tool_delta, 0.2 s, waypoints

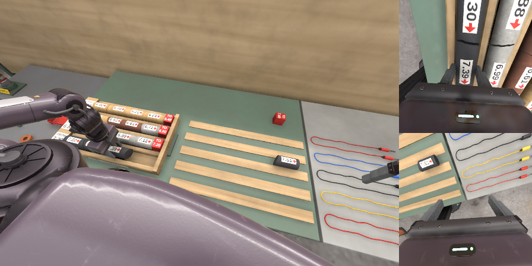R 486 395 89, 0 100 0, 90 0 -44, 110. L -365 600 300, 0 100 -1, 23 0 97, 47. Base. Head 26 57. Camera 653, 0 84 54, 100 0 0

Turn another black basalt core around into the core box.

R500501500500500500500 L502499503500500500483 B500500500
